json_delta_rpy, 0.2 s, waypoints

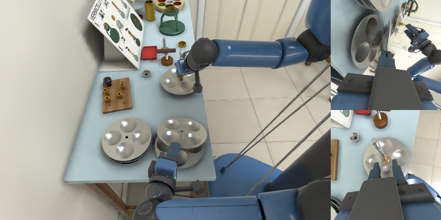R 378 -317 919, 21 -56 -80, -94 -35 0, 33. L 420 -1 899, -24 -90 -35, -9 -34 94, 3. Base. Camera 414 275 1442, 5 -61 -79, -100 0 -6

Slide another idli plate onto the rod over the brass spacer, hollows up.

{"right": {"position": {"x": 0.6, "y": -0.5, "z": 0.3}, "rotation": {"roll": 0.1, "pitch": 0.1, "yaw": 0.0}}, "left": {"position": {"x": -0.3, "y": -3.0, "z": 1.0}, "rotation": {"roll": 0.8, "pitch": -0.3, "yaw": 0.0}, "grip": 0.00}, "base": {"forward": 0.0, "left": -0.1, "turn_left": 0.0}}
